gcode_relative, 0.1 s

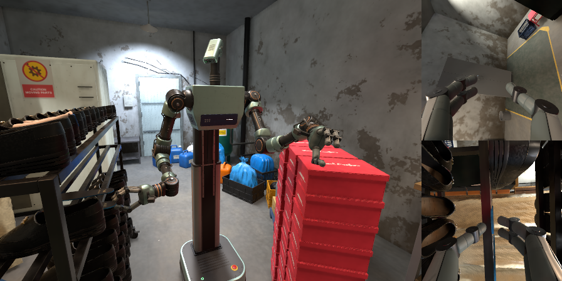R 350 -541 1, 25 -97 -1, 0 -1 100, 19, tips 0 -18 145, 12 18 146, -12 18 146. L 750 69 253, 78 -60 -20, -29 -6 -95, 49, tips 0 34 146, 12 -33 146, -12 -33 147. Camera 1129 -439 407, -91 35 -21, 36 93 0

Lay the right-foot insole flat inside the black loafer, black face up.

T1 G91 G1 X0.5 Y-1.9 Z0.2 A0.0 B0.0 C0.0 S8.3
T1 M100 (thumb) 0.0 -8.0 4.9
T1 M100 (index) 0.0 6.8 3.0
T1 M100 (middle) 0.0 7.8 3.0
T2 G91 G1 X0.0 Y0.0 Z0.0 A0.0 B0.0 C0.0 S49.7
